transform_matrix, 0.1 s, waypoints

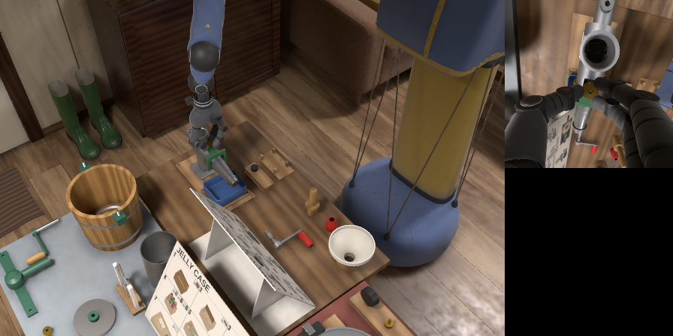R 852 -261 209, 0 1 -100, -100 -3 0, 12, tips 0 -19 176, 15 17 178, -15 14 177. Base. Camera 1586 859 1621, -41 -51 -76, -75 66 -3
matrix: 0.033 -0.999 -0.003 0.852 -0.999 -0.033 0.006 -0.261 -0.006 0.003 -1.000 0.209; gripper: 0.012; thumb: 0.000 -0.019 0.176; index: 0.015 0.017 0.178; middle: -0.015 0.014 0.177
base: 0.000 0.000 0.000

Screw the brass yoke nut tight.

matrix: -0.527 -0.850 0.000 0.852 -0.850 0.527 0.008 -0.263 -0.006 0.004 -1.000 0.209; gripper: 0.000; thumb: 0.000 0.011 0.161; index: 0.015 -0.006 0.167; middle: -0.015 -0.006 0.168
